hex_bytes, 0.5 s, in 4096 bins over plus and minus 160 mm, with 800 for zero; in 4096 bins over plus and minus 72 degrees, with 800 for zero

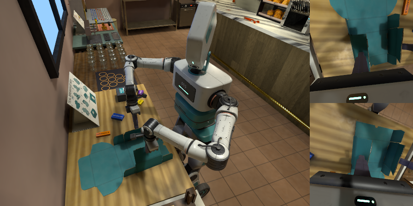R -116 867 811, 9 98 -20, 39 -22 -90, 0. L -38 867 628, -9 98 20, -39 -22 90, 0. Base. Camera 1008, 0 64 77, 100 0 0

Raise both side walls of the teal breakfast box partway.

7FF8F39267767F97FDFFB8008F792F77A801801FFF800800800
